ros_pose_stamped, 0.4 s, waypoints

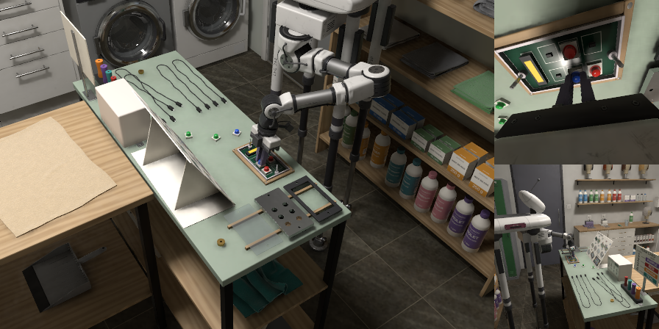R 599 114 34, 14 -6 -99, 31 95 -1, 14. Base. Camera 1744 911 1287, -59 -44 -68, -61 79 2
pose: {position: {x: 0.5990, y: 0.1139, z: 0.0343}, orientation: {x: 0.158, y: 0.985, z: -0.018, w: 0.073}}
gripper: {position: 0.0143}
base: {forward: 0.0000, left: 0.0000, turn_left: 0.000}

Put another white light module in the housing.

pose: {position: {x: 0.5990, y: 0.1138, z: 0.0228}, orientation: {x: 0.158, y: 0.985, z: -0.017, w: 0.073}}
gripper: {position: 0.0000}
base: {forward: 0.0000, left: 0.0001, turn_left: 0.000}
